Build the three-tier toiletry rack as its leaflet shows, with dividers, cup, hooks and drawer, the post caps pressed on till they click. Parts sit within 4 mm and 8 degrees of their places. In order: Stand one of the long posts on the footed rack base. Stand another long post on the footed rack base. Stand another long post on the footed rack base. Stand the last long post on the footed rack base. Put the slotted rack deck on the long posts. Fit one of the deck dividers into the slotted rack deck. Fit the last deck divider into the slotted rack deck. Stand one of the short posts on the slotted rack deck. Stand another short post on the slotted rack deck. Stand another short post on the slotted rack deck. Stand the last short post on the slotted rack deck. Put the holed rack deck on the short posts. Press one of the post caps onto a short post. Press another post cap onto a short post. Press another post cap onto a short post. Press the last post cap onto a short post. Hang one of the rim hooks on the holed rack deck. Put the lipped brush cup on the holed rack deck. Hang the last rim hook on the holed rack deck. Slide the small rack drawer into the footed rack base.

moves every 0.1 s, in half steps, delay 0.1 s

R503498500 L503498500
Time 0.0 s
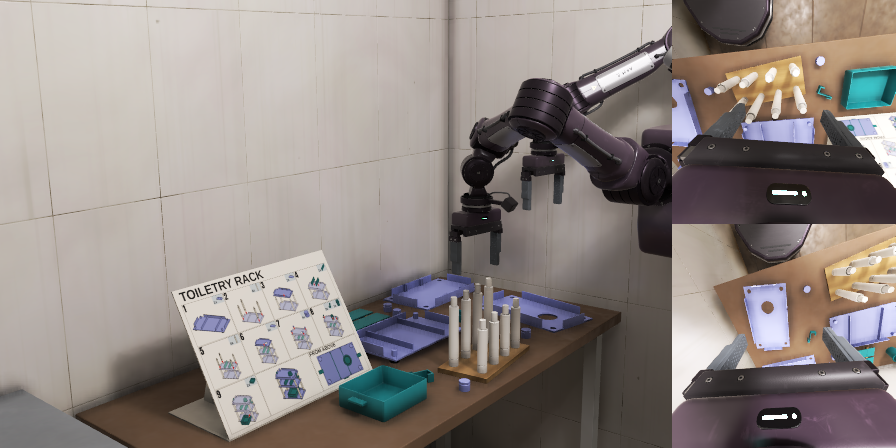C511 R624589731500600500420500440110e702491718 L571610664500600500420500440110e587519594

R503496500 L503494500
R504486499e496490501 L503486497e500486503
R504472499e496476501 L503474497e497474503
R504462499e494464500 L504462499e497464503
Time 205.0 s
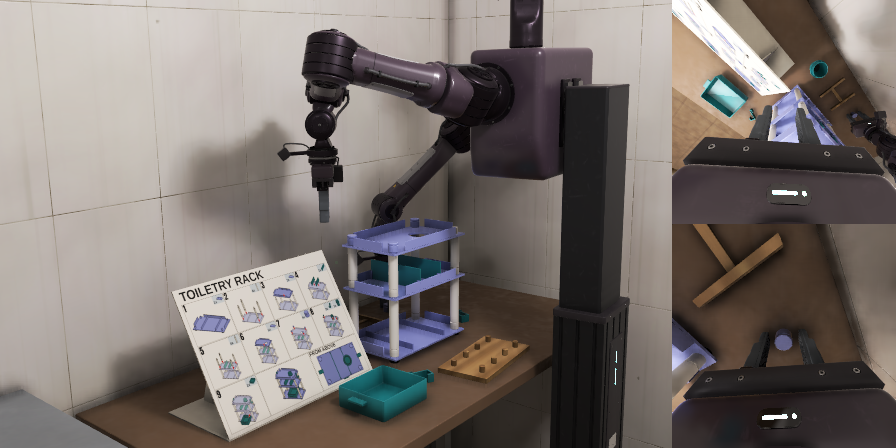C511 R528668771500600500462500593027e581544774 L488585683501600500501500600034e495495612

hold
R503498500
hold
hold
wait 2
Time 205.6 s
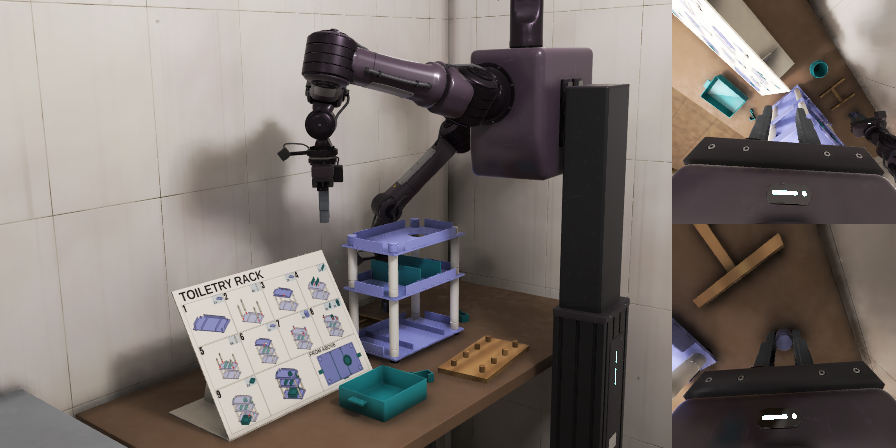C511 R528668771500600500462500593023e581544774 L488585683501600500501500600034e495495612

R503476500
R503450500
R503424503500498500500
R503408500499494501500
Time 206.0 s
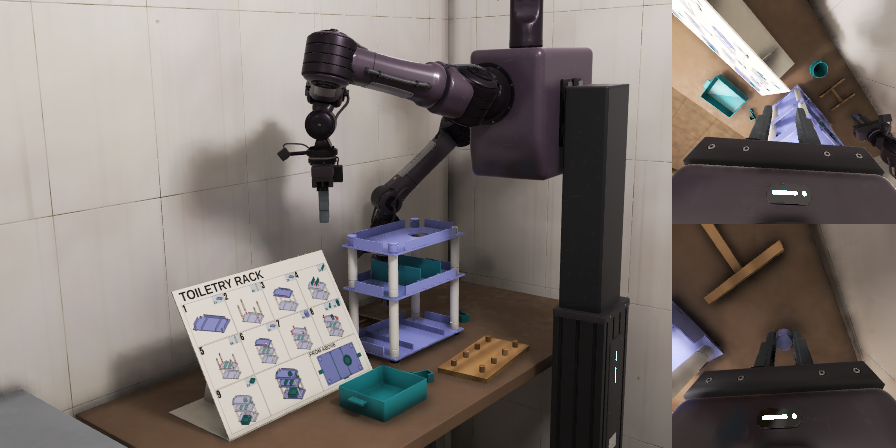C511 R528658771500600500462500592023e582537780 L487585683501600500501500600034e495495612

R503398500500494500500
R504396499499494499500
R504396499499492499500
R506396498500490500500
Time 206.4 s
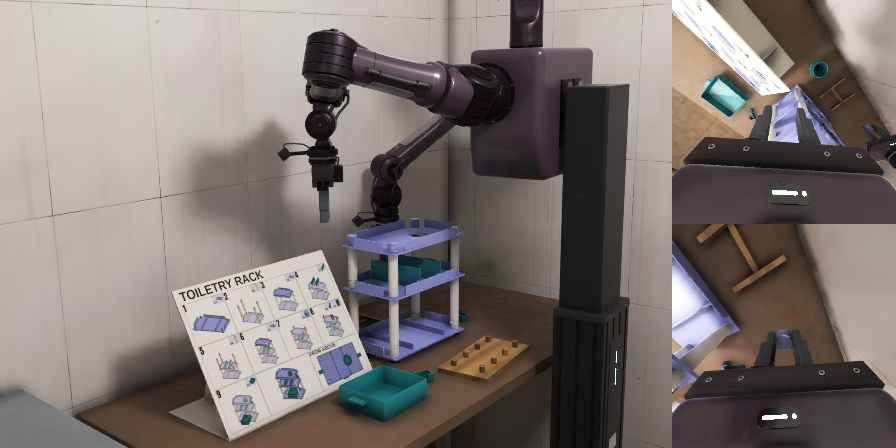C511 R528635771499600500457500590023e587522788 L488585683501600500501500600034e495495612

R509396495500488500500
R510396491499488499500
R516398485500486497500
R520400480501486499500e517438504
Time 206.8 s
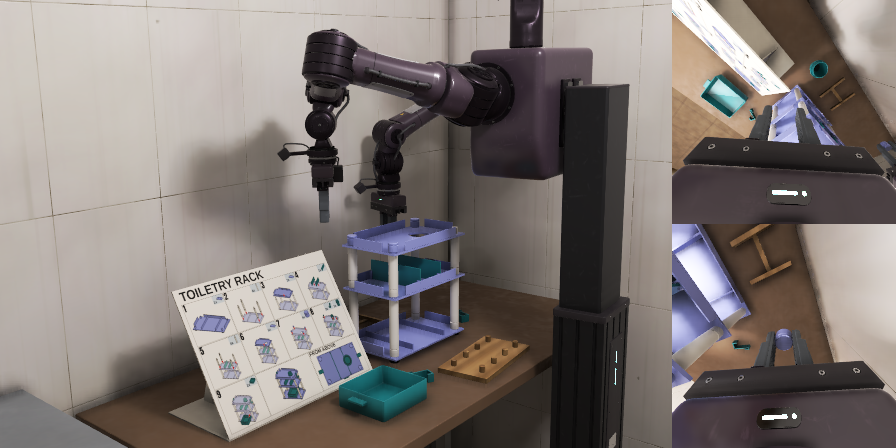C511 R530612769499600500448500585023e592508792 L488585683501600500501500600034e495495612

R526406469499486499500e522440504
R535412458499486499500
R546424446500486500500
R553440437500486500500
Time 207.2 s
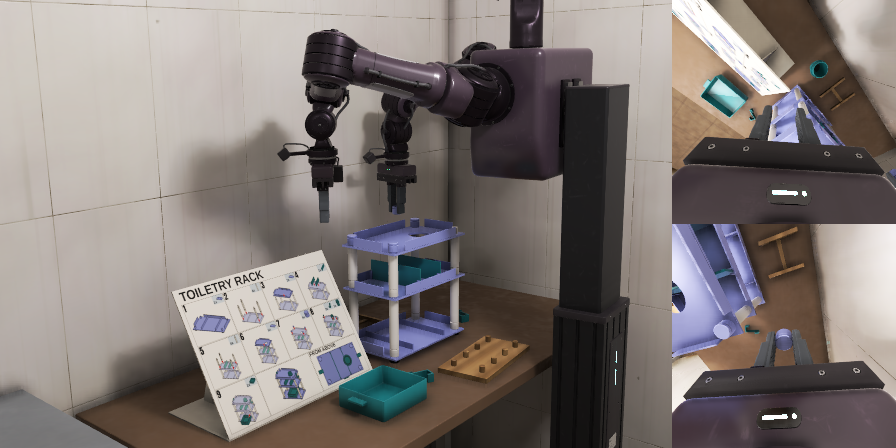C511 R537593760499600500439499579023e598496793 L488585683501600500501500600034e495495612

R559460428499486499500e509458492
R565478423499488499500e501460486
R567492419499490499500
R567500419499490499500
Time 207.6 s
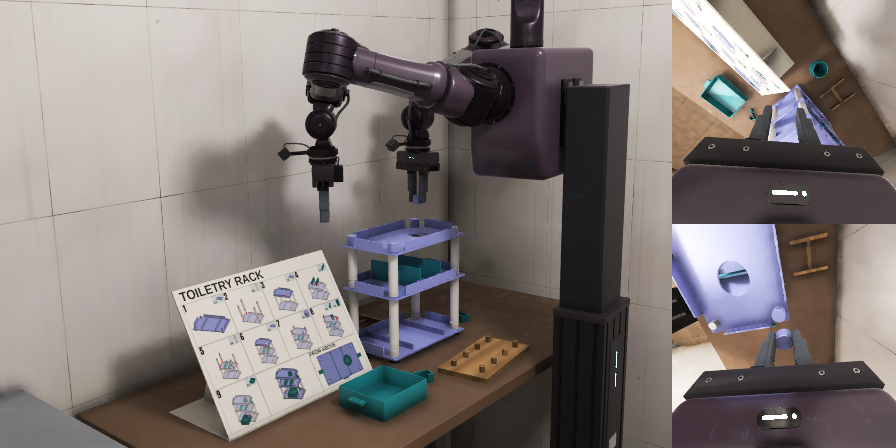C511 R551587743500600500432500573023e600489791 L488585683501600500501500600034e495495613

R567506419500492500500
R567510422500494500500
R559518431499494499500
R547528445
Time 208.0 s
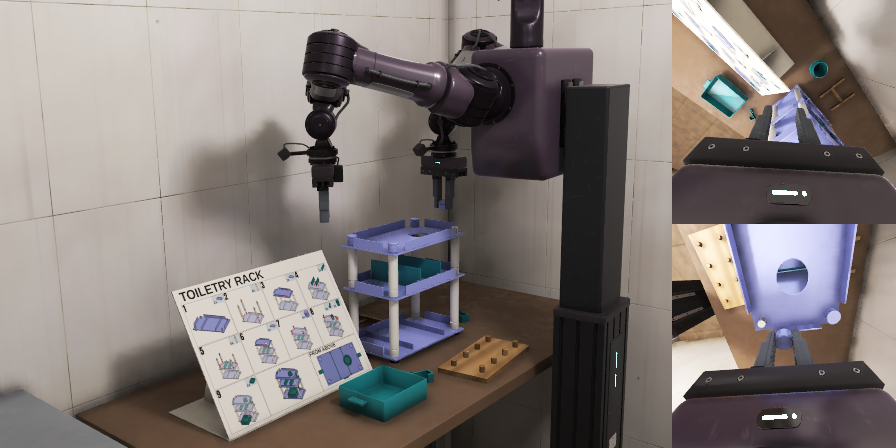C511 R564589726500600500428500569023e592491787 L488585683501600500501500600034e495495613

R527534468500498500500
R512534489
R504520499
R501504501499500501500
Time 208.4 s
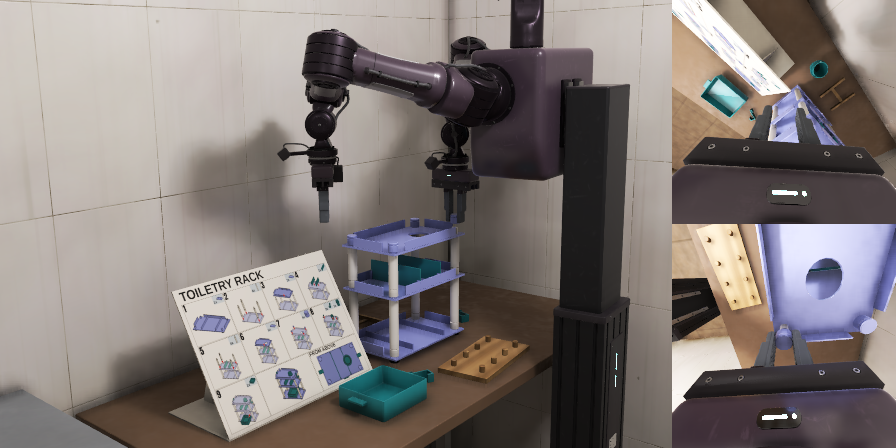C511 R568596722500600500427500568023e587495785 L487585683501600500501500600034e495495613

R503500500e503494500
hold
hold
hold
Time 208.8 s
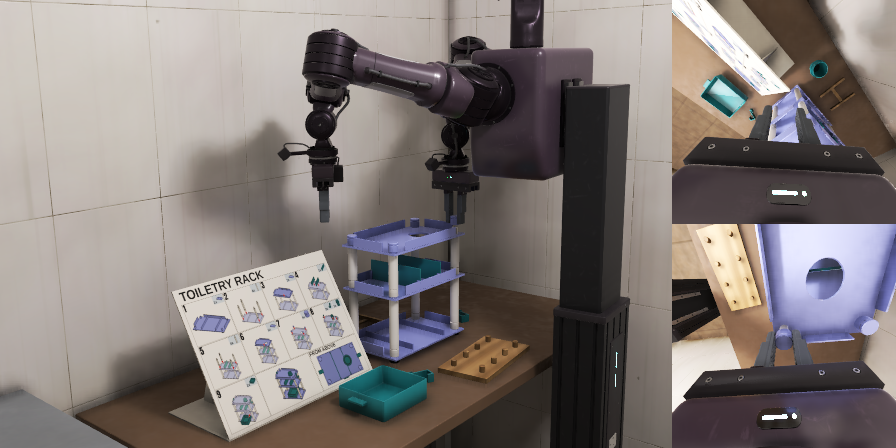C511 R568596722500600500427500568023e587495785 L488585683501600500501500600034e495495613

hold
hold
hold
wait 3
R500502500
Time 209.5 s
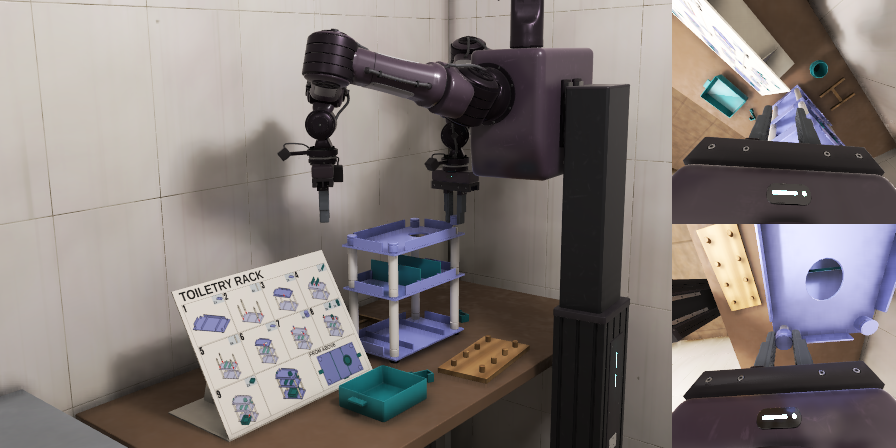C511 R568596722500600500427500568023e587495785 L488585683501600500501500600034e495495613

R500506500
R503510500
R504510499500498500500
R504510499
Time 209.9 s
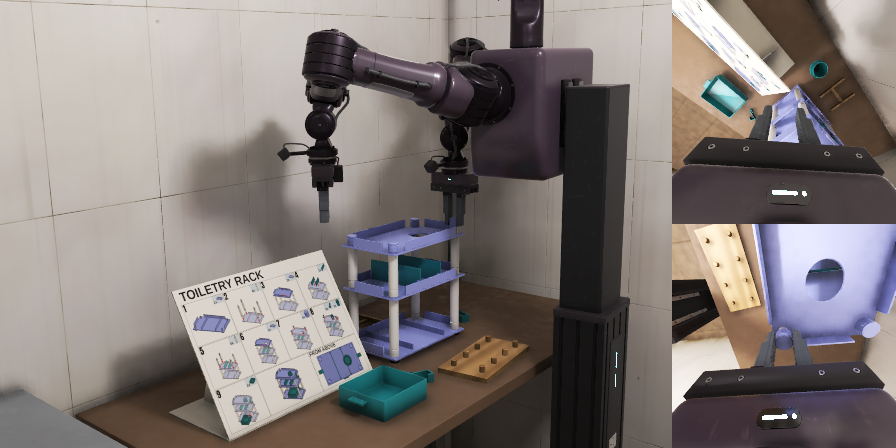C511 R567598722500600500427500568023e586496785 L488585683501600500501500600034e495495613

R503508500
R503508500
R503510500
R503510500
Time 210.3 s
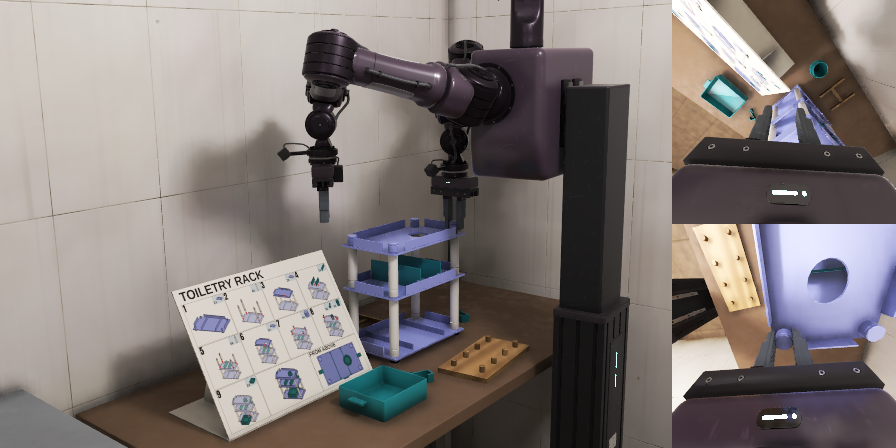C511 R567600722500600500426500568023e585497784 L488585683501600500501500600034e495495613

R503508500
R503508500
R504510502
R504514502
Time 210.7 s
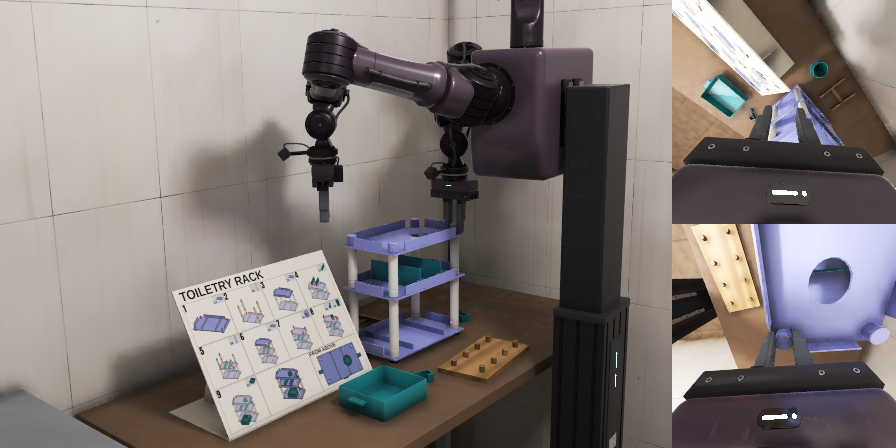C511 R567602722500600500426500568023e585498784 L488584683501600500501500600034e495495613

R504518502
R503520500
R501500501
hold
